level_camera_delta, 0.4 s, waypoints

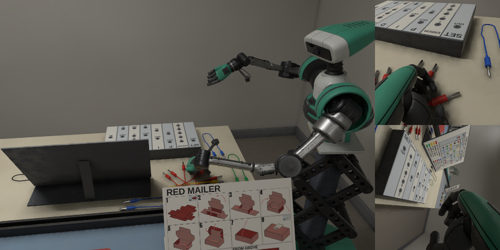R 119 649 1667, -72 59 37, -47 -2 -88, 18, tips 17 24 107, 17 70 108, 6 44 75, -10 40 66, -21 39 60. L 73 914 1231, 39 86 33, 73 -6 -68, 14, tips 17 -26 106, 17 -68 108, 6 -43 74, -10 -40 66, -22 -39 60. Base. Camera 924, 0 48 88, 100 0 0

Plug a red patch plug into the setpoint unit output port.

R500500500500500500499t500500500i499500500m500500500r500500500l500500500 L500514500500500500500t500500500i500500500m500500500r500500500l501500499 B500500500
